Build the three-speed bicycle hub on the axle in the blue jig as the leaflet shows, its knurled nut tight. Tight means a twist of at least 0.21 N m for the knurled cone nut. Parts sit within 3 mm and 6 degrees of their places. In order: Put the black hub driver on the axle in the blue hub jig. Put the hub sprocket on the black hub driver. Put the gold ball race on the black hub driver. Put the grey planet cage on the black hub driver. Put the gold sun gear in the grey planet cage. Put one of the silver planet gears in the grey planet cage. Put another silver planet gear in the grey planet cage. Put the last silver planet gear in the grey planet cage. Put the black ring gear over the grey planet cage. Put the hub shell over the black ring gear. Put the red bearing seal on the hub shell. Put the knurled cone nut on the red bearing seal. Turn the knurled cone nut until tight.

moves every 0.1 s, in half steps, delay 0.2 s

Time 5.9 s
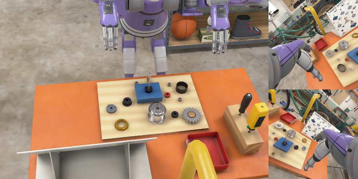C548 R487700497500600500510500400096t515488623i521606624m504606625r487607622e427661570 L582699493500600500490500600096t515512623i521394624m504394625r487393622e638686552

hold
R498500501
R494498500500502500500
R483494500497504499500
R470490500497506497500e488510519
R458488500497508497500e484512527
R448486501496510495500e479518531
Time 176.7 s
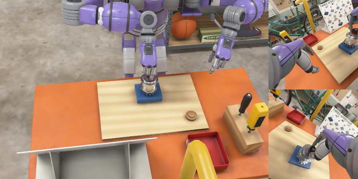C548 R525738484500600500500500400011t513528624i517564625m507545563r490543555e449687518 L589735496474597502508500600033t515487624i515420626m506456574r490460566e653706574

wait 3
Rt516534485
hold
hold
Rt509518494i502483494
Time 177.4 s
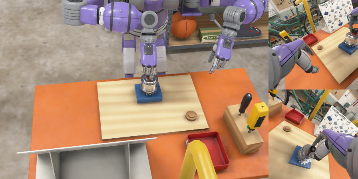C548 R525738484500600500499500400011t513528624i517564625m507545563r490543555e449687517 L589735496474597502508500600033t515487624i515420626m506456574r490460566e653706574

R500498500t499500500i500499500
Rt500499500i500501500
Rt500499500i499502500
Rt501499500i500502500
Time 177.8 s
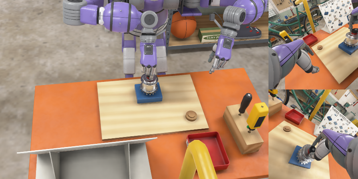C548 R525738484500600500499500400013t513527624i517564626m507545563r490543555e449687518 L589735496474597502508500600033t514487624i515420626m506456574r490460566e653706574

Rt501498500i500502500
Rt502493500i500507500m500499504r500498504
Rt502495500i499506500m500499506r500497506
Rt502497500m500500506r500498508
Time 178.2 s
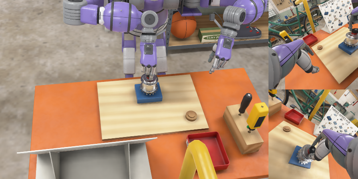C548 R525737484500600500498500400017t513524624i517568626m507545563r490543555e449686517 L589735496474597502508500600033t515487624i515420626m506456574r490460566e653706574

R500502500t501500500i499501499m499500506
Rm499500505r500500504
Rt500501500i499500500
Rm500500502r500500502
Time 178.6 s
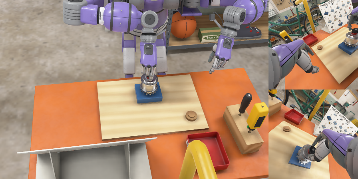C548 R525737484500600500498500400023t515520624i516573625m506544571r490541564e450686517 L589735496474597502508500600033t515487624i515420626m506456574r490460566e653706574

hold
R500496500t500494500i500506500
R498488501t500493500i500507500
R494472502500498500500
R489456504500496500500
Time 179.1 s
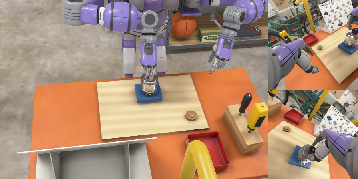C548 R525737484500600500498500400027t515518624i515576626m506544574r490540566e450686517 L589735496474597502508500600033t515487624i515420626m506456574r490460566e653706574

R477448508500488500500
R463446511500478500500
R453456512501472502500
R449464511500472500500
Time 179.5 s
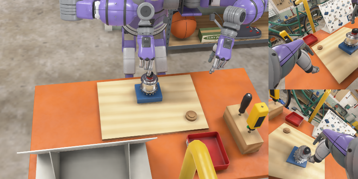C548 R521728486500600500504500400033t515514624i515580626m506544574r490540566e446684520 L589735496474596502508500600033t515487624i515420626m506456574r490460566e653706575

R454478507500478500500
R459486504500484500500e459528523
R469492502502488499500
R477496500
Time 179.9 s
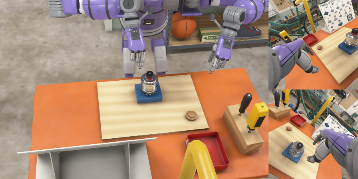C548 R511721488500600499522499403033t515514624i515580626m506544574r490540566e434686528 L589735496474596502508500600033t515487624i515420626m506456574r490460566e653706575

R487498500500498500500
hold
R500500500
hold
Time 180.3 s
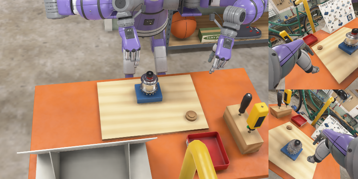C548 R507720488500600500527500404033t515514624i515580626m506544574r490540566e429690531 L589735496474597502508500600033t515487624i515420626m506456574r490460566e653706574

hold
hold
hold
hold
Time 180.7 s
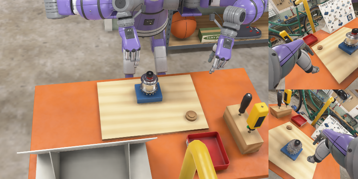C548 R507720488500600500527500404033t515514624i515580626m506544574r490540566e429690531 L589735496474597502508500600033t515487624i515420626m506456574r490460566e653706574

hold
hold
hold
hold
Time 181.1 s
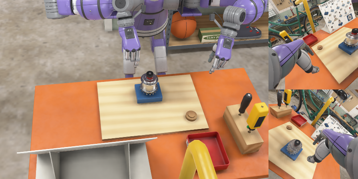C548 R507720488500600500527500404033t515514624i515580626m506544574r490540566e429690531 L589735496474597502508500600033t514487624i515420626m506456574r490460566e653706574

done
